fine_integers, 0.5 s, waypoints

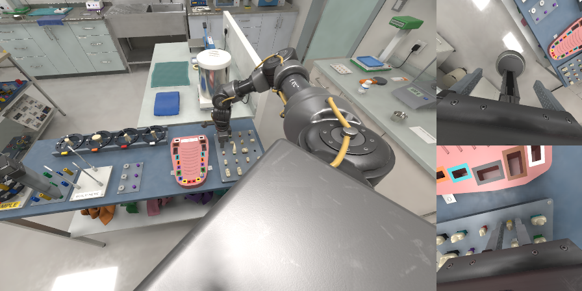R 468 -468 38, 0 0 -100, 79 -62 0, 26. L 371 112 463, 0 0 -100, 0 -100 0, 110. Base. Head -47 52. Camera 102 -55 717, 43 -45 -78, -73 -69 0
46830,-46762,3758,-28236,-13708,-9,2573,37070,11209,46274,31412,20,0,11000,0,0,0,-8134,9010

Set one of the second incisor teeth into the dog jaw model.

46832,-46680,3923,-28245,-13704,-14,0,37076,11226,46269,31412,26,1,11000,13,0,3,-8131,9010
